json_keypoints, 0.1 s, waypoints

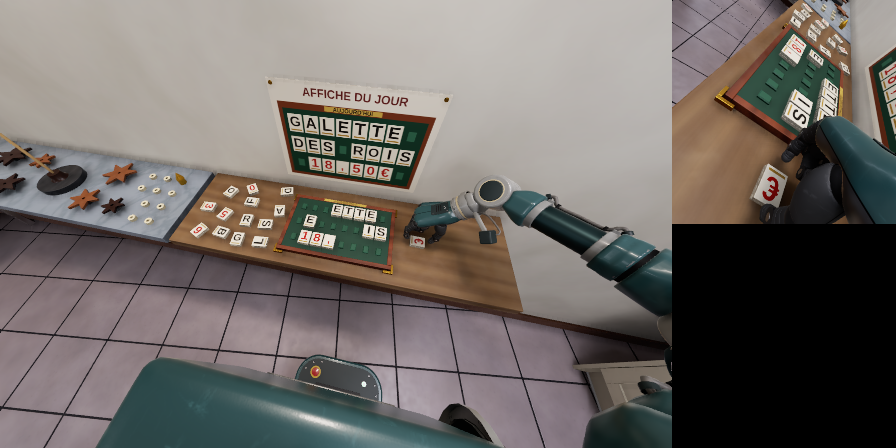R 495 -153 914, -1 0 -100, 3 100 0, 32, tips 15 14 125, 15 79 125, 6 43 74, -10 40 66, -22 39 60. Base. Camera 123 10 1465, 55 12 -82, 21 -98 0
{"arm": {"points": [496.7, -152.5, 1033.6, 494.4, -178.7, 913.6, 495.8, -126.5, 913.6], "thumb": [15.1, 14.3, 124.6], "index": [14.8, 79.4, 125.3], "middle": [6.3, 43.5, 74.1], "ring": [-9.6, 40.0, 66.1], "little": [-21.5, 39.3, 59.8]}, "base": [0.0, 0.0, 0.000]}

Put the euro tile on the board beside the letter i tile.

{"arm": {"points": [496.5, -152.3, 1032.3, 494.4, -179.3, 912.5, 496.1, -126.4, 912.2], "thumb": [14.4, 14.0, 124.2], "index": [14.8, 79.6, 125.3], "middle": [6.3, 43.5, 73.6], "ring": [-9.7, 39.5, 64.7], "little": [-20.9, 39.5, 58.1]}, "base": [0.0, 0.1, 0.000]}
